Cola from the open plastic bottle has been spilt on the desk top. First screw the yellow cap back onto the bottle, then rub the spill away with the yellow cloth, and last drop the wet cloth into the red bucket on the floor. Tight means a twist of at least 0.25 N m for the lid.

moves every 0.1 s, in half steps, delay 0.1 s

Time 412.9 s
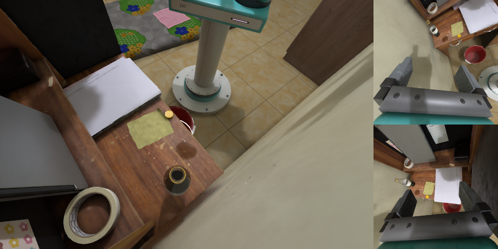C564 R438526365470565430424527558094 L562510351452565442474552581094

hold
R502504493 L495508497502500501500
R507510481501500502500 L487520491505502503494
R513520465501498504500 L477538484507504504500
R522528452504496505500 L465554478510504508495
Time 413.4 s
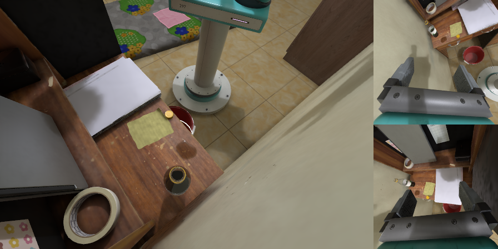C564 R439528362470565431423526558094 L560513350450566444474550583088

R529536440502498508500 L455568473513504509500
R535542430500498508496 L448580469515504508494
R538546427500498508500 L444586468517504508500
R543546428501498510500 L442588470515502508495
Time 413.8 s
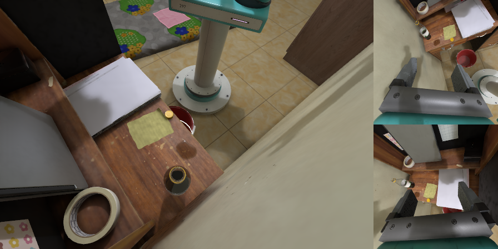C564 R445536349467565431421521557090 L550529344444568452473540588077

R545546430499498511500 L443588472513500509500
R547548429497498511500 L441588473513498509494
R546548434497498511500 L441588475512498507500
R541546439496498509500 L441588475512498505495
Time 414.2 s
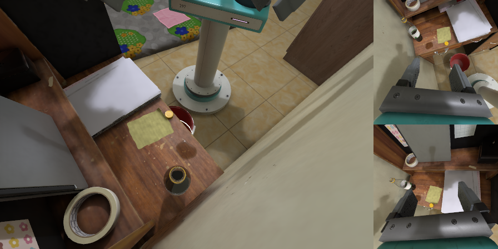C564 R455547334463561430419515556090 L537548337440569459471529591066

R537540446496498507500 L440588477512498505500
R530532459496498507500 L440586479512498507495
R521522471 L442586478512498507500
R516516481499500502500 L440588477510496508494
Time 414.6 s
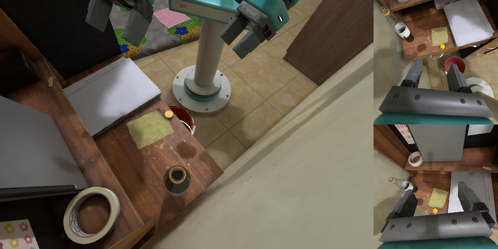C564 R463555323460557428417511555090 L524568332438569464468520593056

R508508490499500502500 L439586481510496508500
L441588481510496508496
R500500500 L441588483508496508500
L441590483508496508500
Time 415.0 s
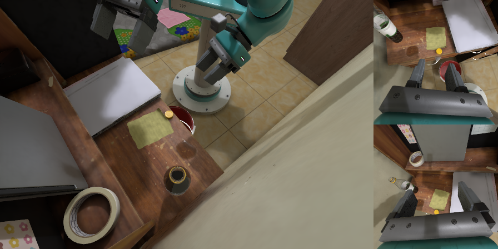C564 R464556321460556428417511555090 L513585328435569467465512593046

L443586482506496509500
L443588482506496509500
L446580486506496509500
L456568489504496507500
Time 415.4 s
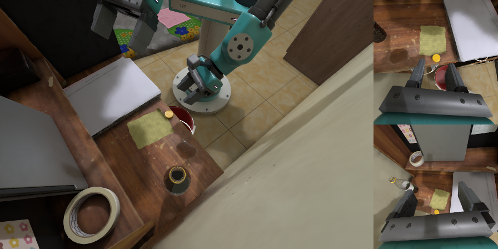C564 R464556321460556428417511555090 L499607324432567469461503592046

L471548491502496506500
L482528495501498504500
L489514499
L494508500501500502500
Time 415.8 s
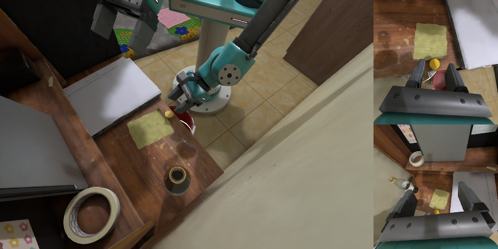C564 R464556321460556428417511555090 L493616323431565468459501591046

L498504499
hold
hold
L498502499
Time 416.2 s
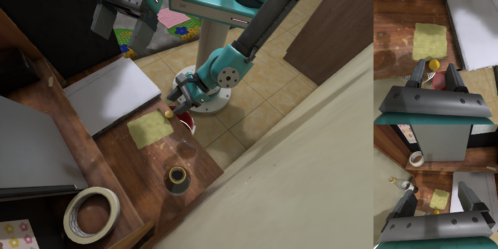C564 R464556321460556428417511555090 L492617322430564468459500591046

L491508496
L483518492
L476526490
L474530488
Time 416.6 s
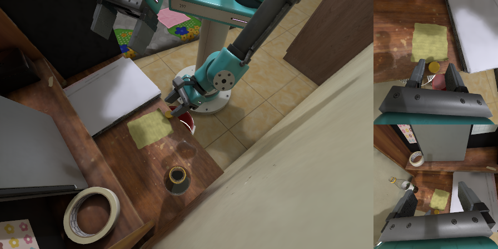C564 R464556321460556428417511555090 L489620321430564469459500591046

L481532491
L490528494
L497520497
L499510498
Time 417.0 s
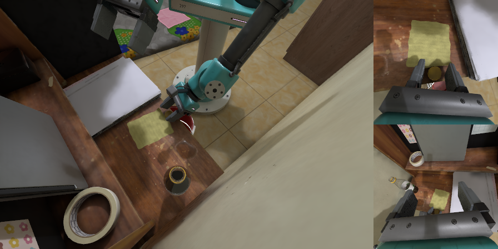C564 R464556321460556428417511555090 L486626320430564469459500591046

hold
hold
hold
L500500500500498500494
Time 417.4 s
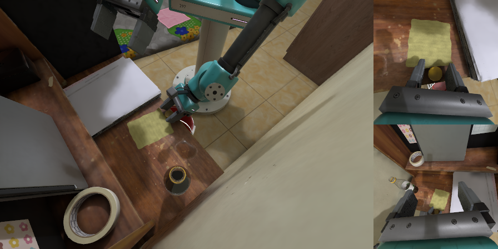C564 R464556321460556428417511555090 L486627319430564468459500591046

hold
L500500500500500500494
hold
L500500500500500500494
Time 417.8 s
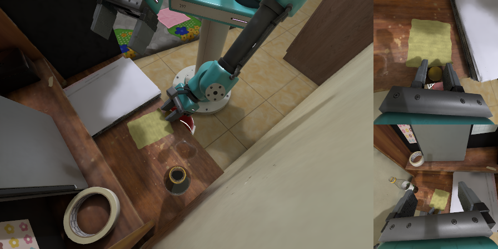C564 R464556321460556428417511555090 L486627319430564468458500591035

hold
L500500500500500500494
hold
L500494500
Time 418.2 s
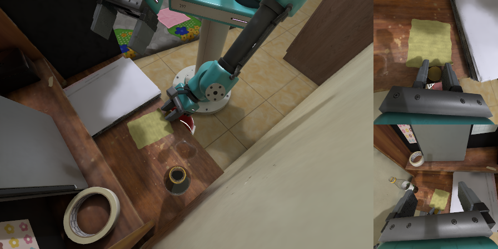C564 R464556321460556428417511555090 L486627319430564468458500591031

L500480500
L500460500
L502442499
L512428492501502502500
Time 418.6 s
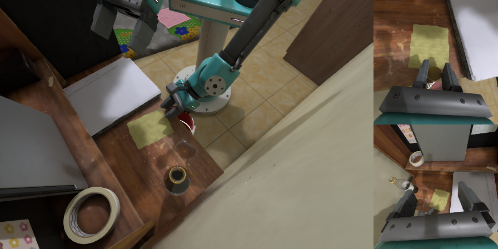C564 R464556321460556428417511555090 L486621319430564468458500591031

L526418481499504504500
R499506496 L534416474497506505500
R498516486499500502500 L540416472499508502500
R495532474499500504497 L542416470499508502500
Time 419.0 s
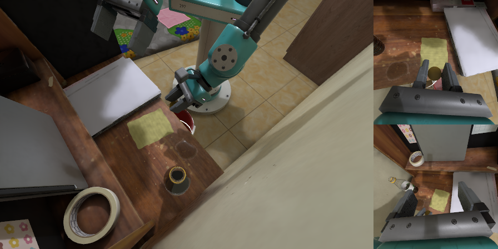C564 R464557321460556428417511555090 L492603315427562470462500592031

R492546463498498507500 L541414468499506502500
R491558453498498507500 L541416468500506500500
R495570443496500509500 L542416470499506498500
R510574437495500512500 L542416470501506498500
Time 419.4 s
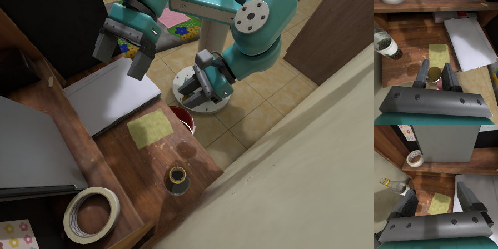C564 R463568312457553427416507554087 L501585308425561474467500594031

R526572437492500510500 L540418471501504498500
R541566439492500508500 L534426474501504496500
R555564444492498508500 L529434478501504496500
R565560449490494509497 L522450484
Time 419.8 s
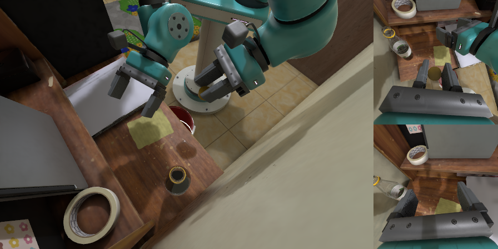C564 R468582300454547425416504554087 L509569303426563476470500595031

R570558454489492507500 L516466489501500498500
R573558457489492507500 L509482495
R576558461488492508500 L503492497
R575558463488492508500
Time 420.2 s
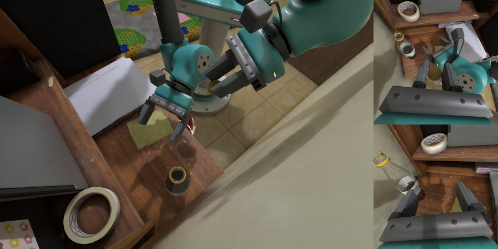C564 R485596288455537419413503549084 L513561301427564478471500596031

R572558462486492510500
R564546460484496511500
R551530457484498511500
R536512463488500509500
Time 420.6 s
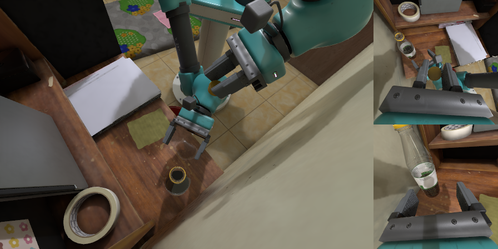C564 R499607280456525414411501545084 L513561300427564478471500596031

R520504476491500506500
R511498487
R504496493496500501500
R505498495
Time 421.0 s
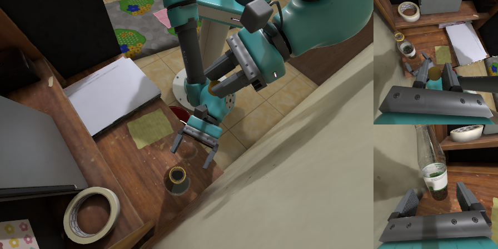C564 R504608275456518412411500545084 L512561300427564478471500596031

hold
R501500498
hold
R500500500
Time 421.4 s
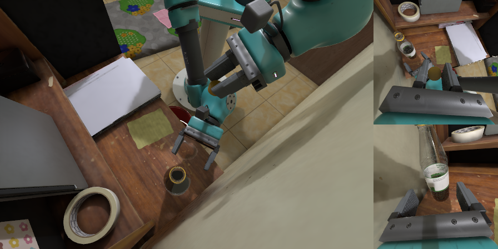C564 R504608274456518412411500545084 L513561300427564478471500596031

hold
hold
R493502489
R485504477501500502500
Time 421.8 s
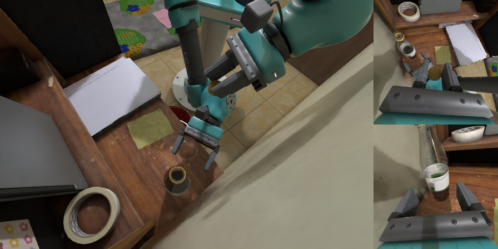C564 R504608274456518412411500545084 L512561300427564478471500596031

R476506465
R471506456
R473508455
R479506460498500501500
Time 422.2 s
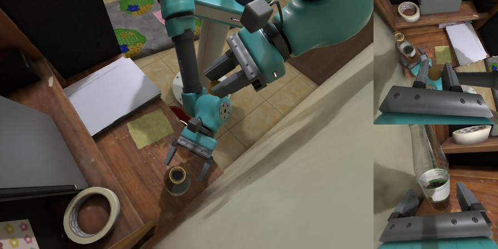C564 R499609266455518412411500545084 L512561300427564478471500596031

R480506466
R484506471
R490504480
R495502489
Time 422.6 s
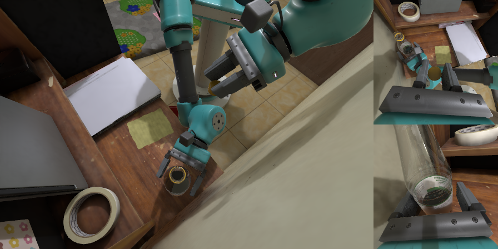C564 R495610258455517412411500546084 L512561300427564478471500596031

hold
hold
R502500499500500500494
hold
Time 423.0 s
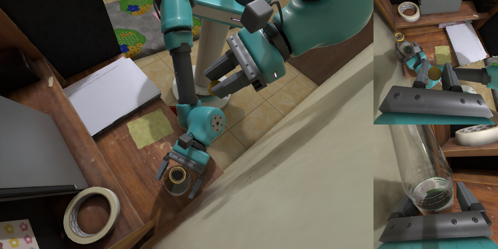C564 R494611258455517412411500545084 L512561300427564478471500596031

R500500500500500500494
R500500500
R500500500500500500494
hold
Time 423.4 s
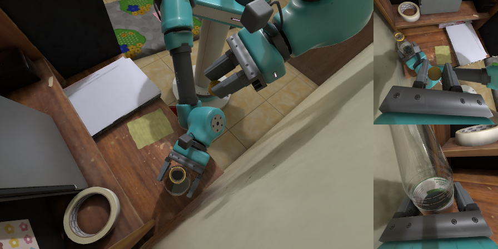C564 R495611257455517412411500545070 L512561300427564478471500596031

R500500500500500500494
hold
R500500500500500500494
hold
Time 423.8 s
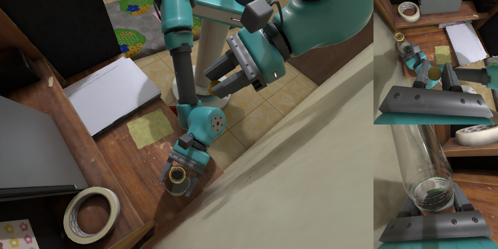C564 R495611257455517412411500545063 L512561300427564478471500596031

hold
R501492502
R501482504500502500494
R501470510500504500500
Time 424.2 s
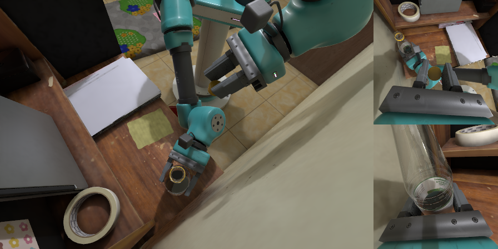C564 R495610258455517412411500546060 L512561300427564478471500596031

R496466518500508500500
R489474528500516500504
R486490539500522500500
R485494552500528500500
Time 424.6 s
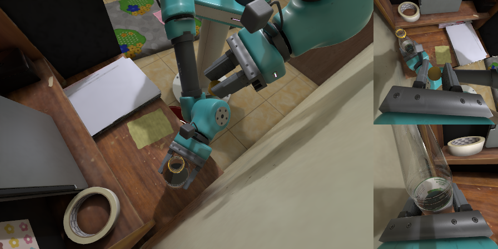C564 R493604263448517417415500553059 L512561300427564478471500596031

R486486562500532500500
R485484573500536500500
R481488582500538500500
R490498586500534500500
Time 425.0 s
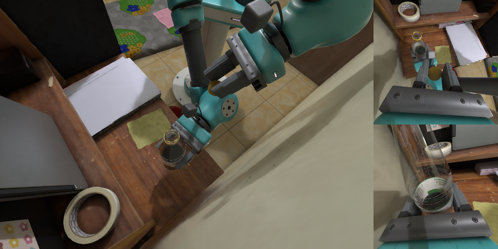C564 R490602277429517431430499572059 L512561300427564478471500596031

R504506582498528501500
R524508564498520501500
R539508543500512500500
R540506526500508500500
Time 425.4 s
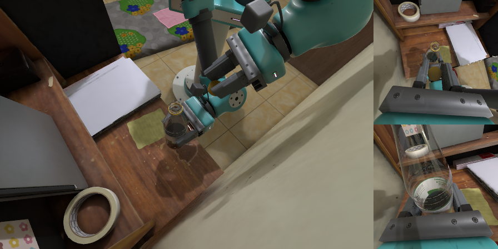C564 R492603293418516445444500583059 L513561300427564478471500596031

R535504515
R522502506
R513502503
R507500502
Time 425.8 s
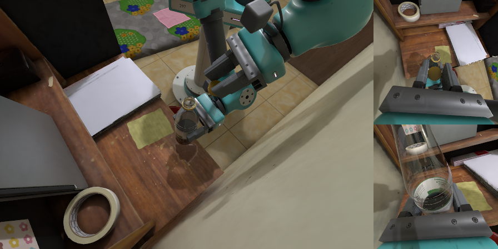C564 R498603296417516447446500584059 L512561300427564478471500596031

R504500501
R502500499
R504500501
hold
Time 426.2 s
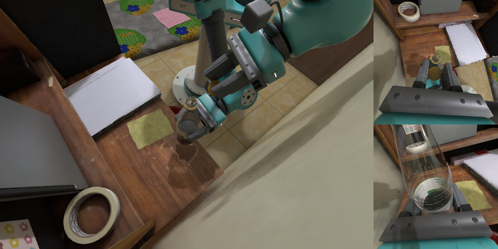C564 R499604296417517447446500584059 L512561300427564478471500596031

hold
hold
hold
hold
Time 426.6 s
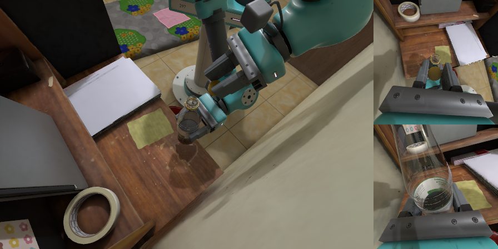C564 R500604296417517447446500584059 L512561300427564478471500596031

L487504497
L474506495
L462510492
L459512488498500501500
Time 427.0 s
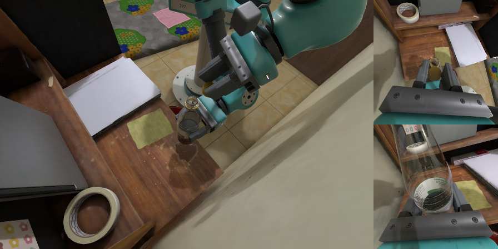C564 R500604296417516447446500584059 L509562300427564478471500596031

L462514490
L474514495
L487512497
L494512500
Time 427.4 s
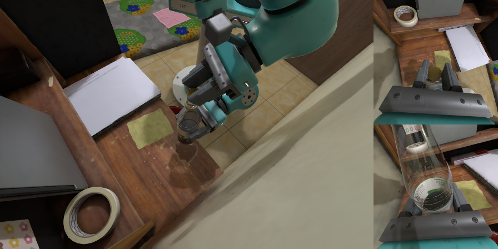C564 R500604296417517447446500584059 L502565298427564477471500596031

L498510501
L500510500
L502508499
L500506500
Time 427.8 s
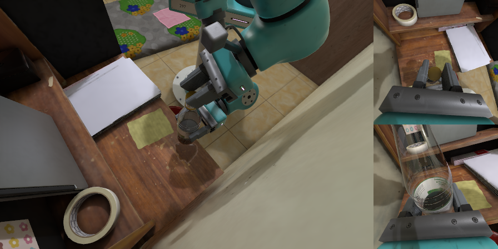C564 R500604296417517447446500584059 L501567298427564477471500596031

hold
L500502500
hold
hold
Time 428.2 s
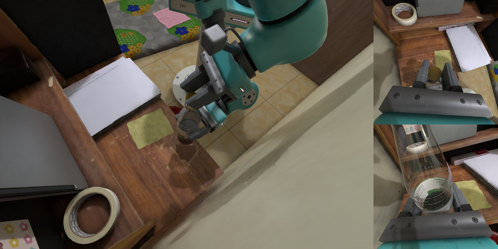C564 R500604296417517447446500584059 L501568298427564477471500596031

hold
hold
L500502500
hold
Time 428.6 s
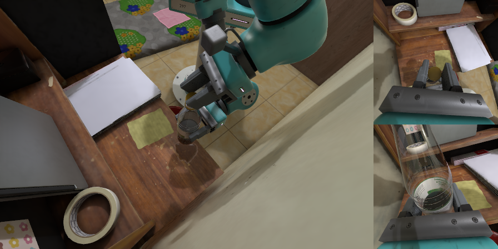C564 R500604296417516447446500584059 L501568298427564477471500596031

L500504500
hold
hold
hold
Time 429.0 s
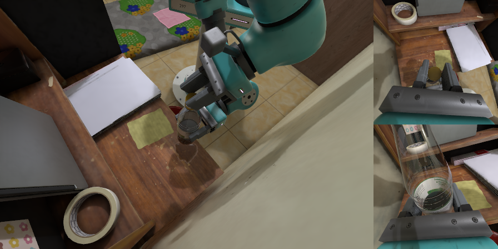C564 R500604296417516447446500584059 L501569298427564477471500596031

L500500500500500500515
hold
hold
hold
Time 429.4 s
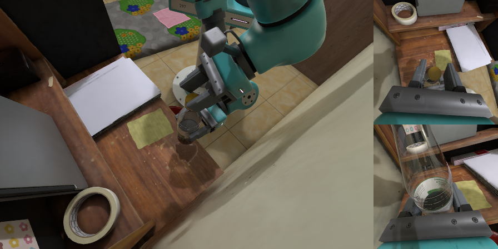C564 R500604296417517447446500584059 L501569298427564477471500596045

hold
hold
L500500500502500493500
L500502500505500482500
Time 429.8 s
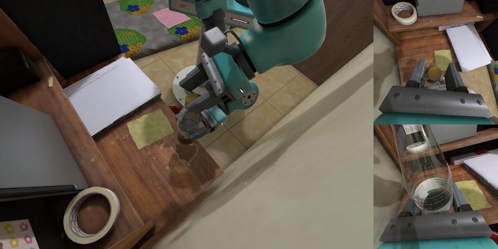C564 R500604296417516447446500584059 L501569298427564477471500596046

L500504500508500475500
L500506500510500468500
L500506500509500466500
L502506499509500466500
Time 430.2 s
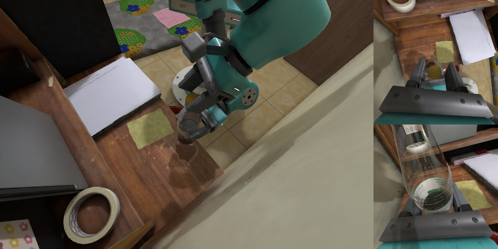C564 R500604296417516447446500584059 L502569298439577482471500596046

L504506501509500464500
L502506501509500464500
L502506501511498464500
L502506501511498464500
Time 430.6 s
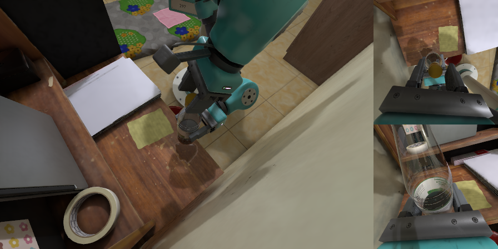C564 R500604296417517447446500584059 L502571298464593489471500596046

L504506501509500464500
L506504500509500466500
L504502501508500469500
L504502501507500473500
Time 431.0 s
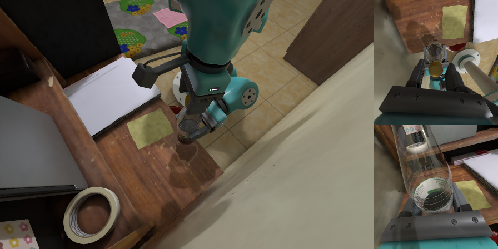C564 R500604296417516447446500584059 L503572298487599496471500596046

L502502501505500482500
hold
hold
hold
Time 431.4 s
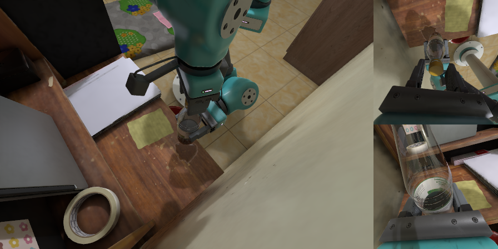C564 R500604296417516447446500584059 L504572298500600500471500596046

L500500500500500500460
L500500500500500500460
L500500500500500500460
hold
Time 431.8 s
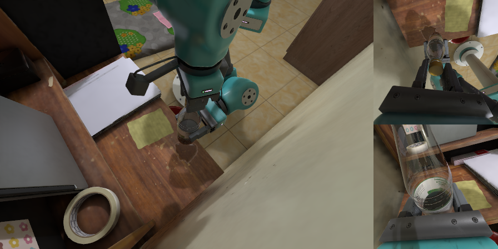C564 R500604296417517447446499584059 L504572298500600500471500596031

hold
hold
R500498500499500498500
hold
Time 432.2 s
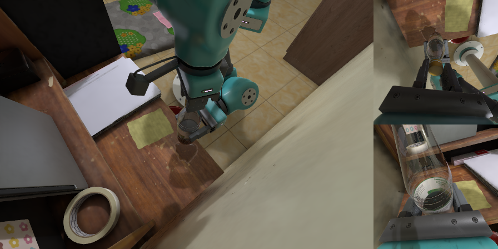C564 R500604296417517447446499584059 L504572298500600500471500596031

hold
hold
L502502499500502500500
L502502499500504500500
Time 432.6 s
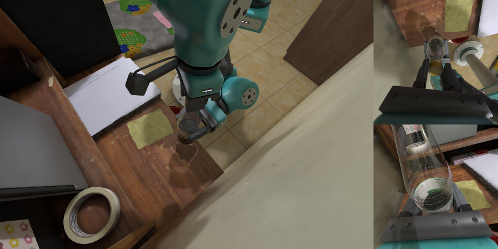C564 R500604296417517447446500584059 L504572298500600500471500596031

L500504500500508500500
L500504500500512500500
L500504500500528500500
L500502500500552500500
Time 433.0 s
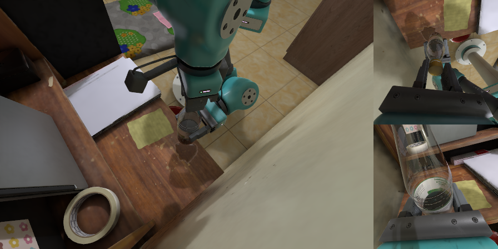C564 R500604296417517447446499584059 L504572298500600500479500598031

L500504500500568500500
L502504499500572500500
L502504499500572500500
L500502500500574500500
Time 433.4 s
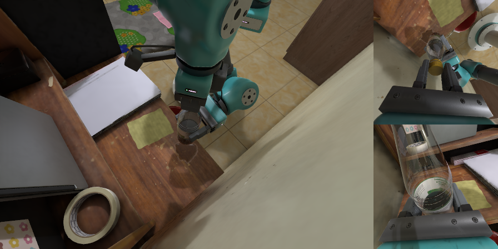C564 R500604296417517447446499584059 L504572298500600500528500596031

L500504500499574498500
L500504500499574498500
L502504499502574499500
L502504499502572499500
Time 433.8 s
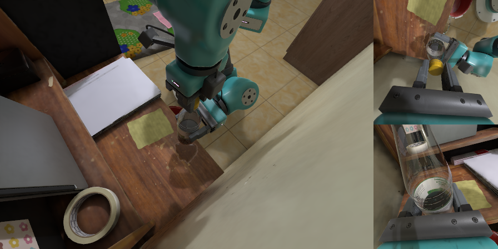C564 R500604296417517447446500584059 L504572298500600500574500567031

L500504500499572498500
L500504500499574498500
L500504500500574500500
L502504499500574500500
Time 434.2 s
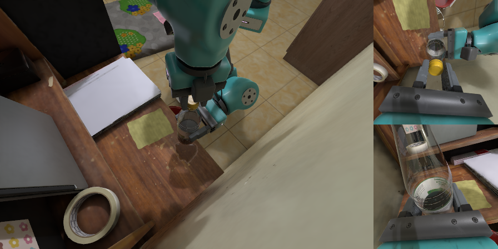C564 R500604296417517447446499584059 L504572298500600500598500519031

L502504499499574498500
L500504500499574498500
L500504500499574498500
L500504500500574500500
